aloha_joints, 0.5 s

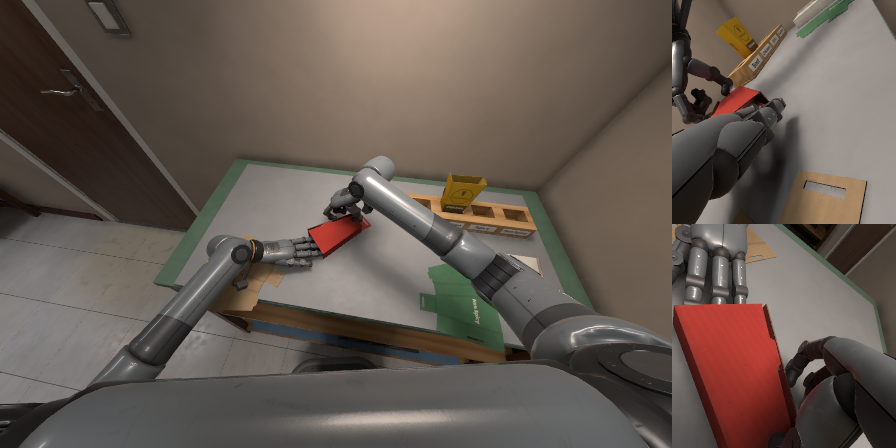R joints 35 29 -42 93 54 -71 -21, 567 -51 42, -4 -14 -99, 37 92 -15, 28, tips 17 16 107, 27 77 109, 6 44 75, -13 40 67. L joints -3 35 -24 114 64 -57 -48, 441 119 -22, 8 -19 -98, -33 92 -20, 28, tips 59 -103 74, 33 -143 96, 6 -153 102, -22 -145 97. Torso joints 666. Base. Camera 121 -3 631, 59 -2 -81, -4 -100 0
[-0.057, 0.619, -0.420, 1.981, 1.124, -0.990, -0.845, 0.29, 0.059, -0.103, 0.074, 0.033, -0.143, 0.096, 0.006, -0.153, 0.102, -0.022, -0.145, 0.097, 0.610, 0.502, -0.726, 1.616, 0.946, -1.247, -0.370, 0.29, 0.017, 0.016, 0.107, 0.027, 0.077, 0.109, 0.006, 0.044, 0.075, -0.013, 0.040, 0.067, 0.666, 0.000, 0.000, 0.000]

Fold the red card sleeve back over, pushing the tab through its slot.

[-0.037, 0.619, -0.446, 1.965, 1.077, -1.016, -0.802, 0.14, 0.059, -0.104, 0.074, 0.033, -0.142, 0.097, 0.006, -0.137, 0.116, -0.022, -0.144, 0.097, 0.632, 0.496, -0.735, 1.572, 1.010, -1.255, -0.477, 0.29, 0.018, 0.016, 0.107, 0.027, 0.077, 0.110, 0.006, 0.044, 0.075, -0.013, 0.040, 0.066, 0.665, 0.000, 0.000, 0.000]
